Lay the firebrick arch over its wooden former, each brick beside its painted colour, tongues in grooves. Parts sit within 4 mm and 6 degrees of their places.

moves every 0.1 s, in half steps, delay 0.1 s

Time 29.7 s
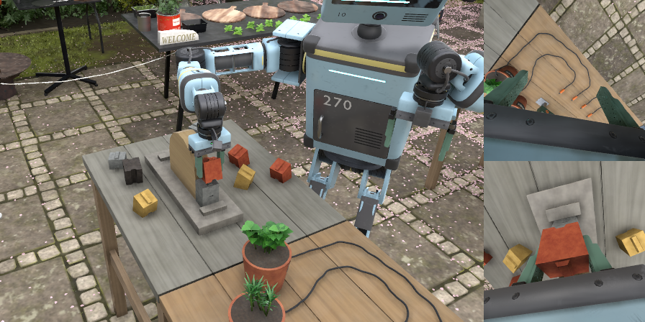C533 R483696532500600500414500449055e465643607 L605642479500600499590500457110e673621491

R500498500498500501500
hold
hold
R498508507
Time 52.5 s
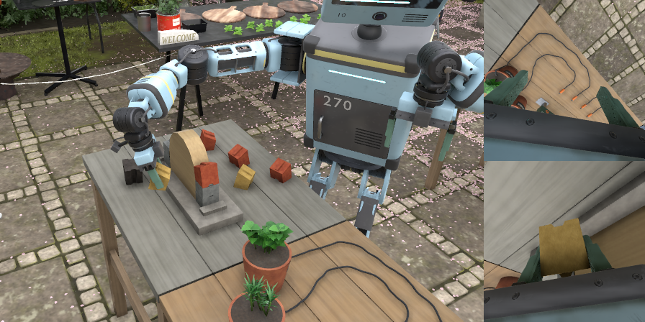C533 R449704534531595504486501599055e467639599 L605642479500600499590500456110e673621491

R514478504500464506500
R513478502498464504500
R514478504498464504500
R513476502497464505500
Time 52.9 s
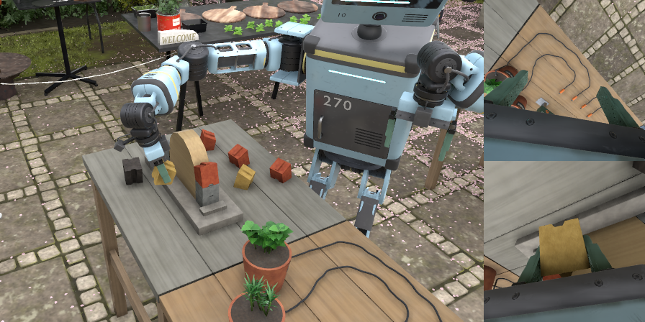C533 R452700534525596511459500591055e467636599 L605642479500600499590500456110e673621491

R513476502497464505500
R513478502498464504500
R513478502498466504500
R513478502495466504500
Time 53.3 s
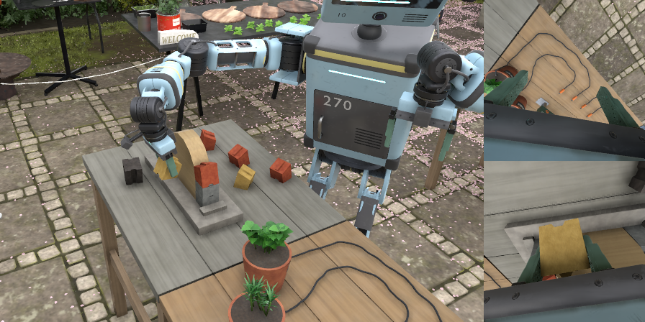C533 R455695535518597515436500577055e467633600 L605642479500600499590500457110e673621491

R511476501495464504500e499480508
R511476501495464504500
R513478500497464503500
R513478500497464503500
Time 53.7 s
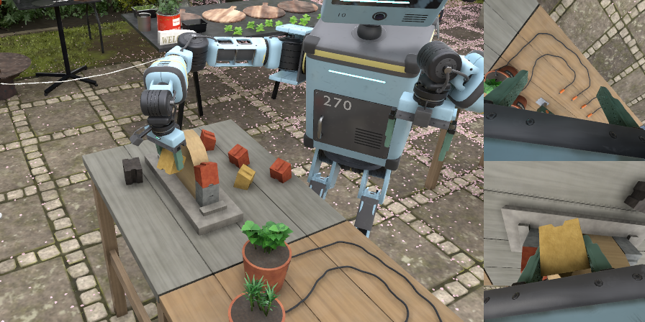C533 R457690535510598515417500556055e466630602 L605642479500600499590500457110e673621491

R514476498494464502500
R513476500494464502500
R514478501496464501500
R516478500496464501500
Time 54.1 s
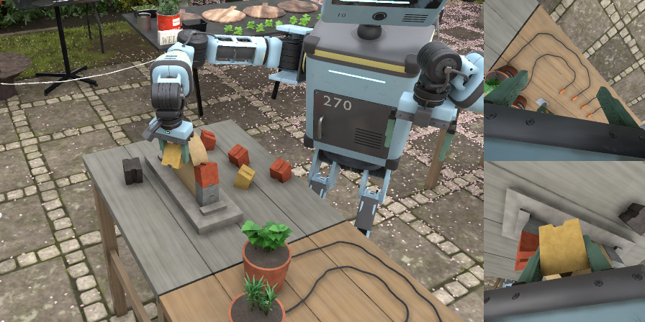C533 R460685535504599513405500531055e466628604 L605642479500600499590500457110e673621491

R518478500493464501500
R521480500493464501500
R523486502494464500500
R525490505494464500500
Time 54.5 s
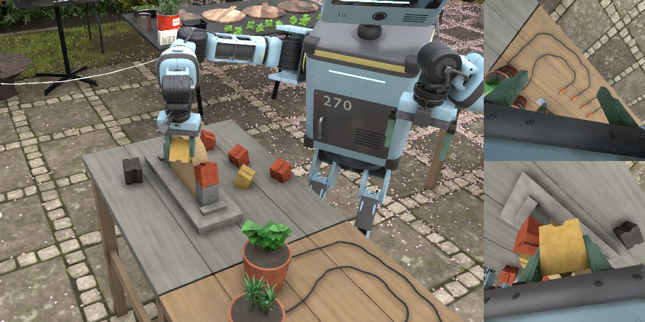C533 R465682535500600509400500503055e465627607 L605642479500600499590500457110e673621491

R528492505494464500500
R528494505494464500500e497496515
R529498507496464498500e499492514
R531500508495464497500
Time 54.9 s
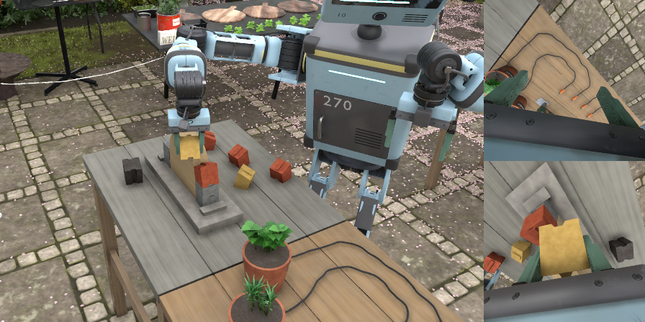C533 R471681537498600505403500475055e465626611 L605642479500600499590500456110e673621491

R532500507495466497500
R531502508496468498500
R526502506496474498500
R522502505497482497500
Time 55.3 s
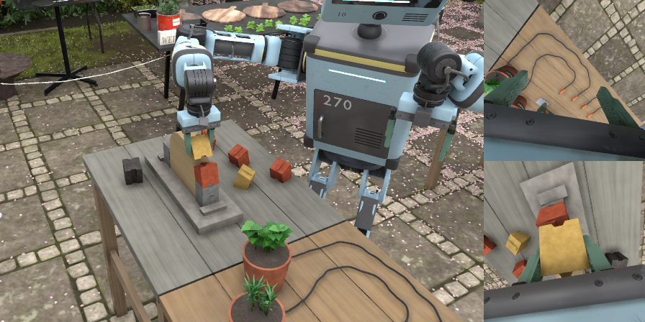C533 R477682538499600500412499453055e464627614 L605642479500600499590500457110e673620491

R513500502
R503498500500498500500
hold
hold
R500508503
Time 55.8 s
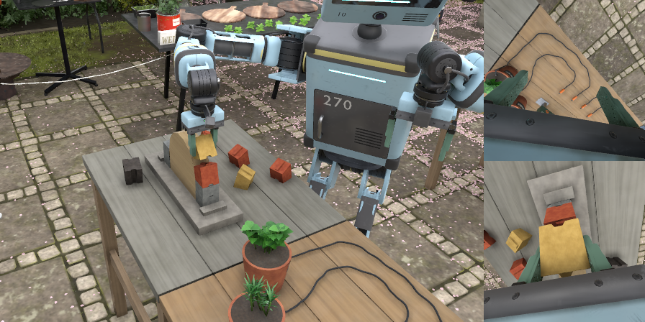C533 R479682539500600500414500449055e464627614 L605642479500600499590500457110e673620491

R498518504498500501500
R497522505
R498520504
R498518501499500498500
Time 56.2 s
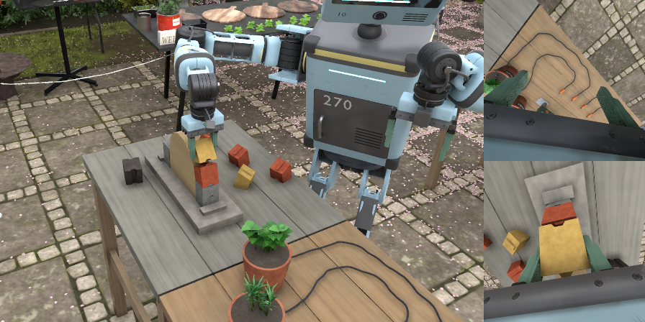C533 R478686539499600499414499449055e463629615 L605642479500600499590500456110e673620491

R498514501
R498508501
R501504502
hold
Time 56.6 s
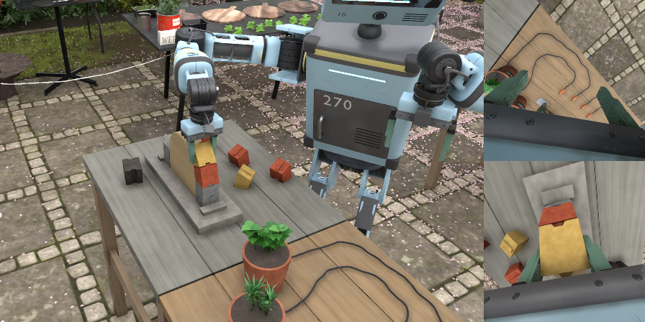C533 R478689540500600499414499449055e463630615 L605642479500600499590500457110e673620491

R500500500
hold
hold
R500500500500500500513
hold
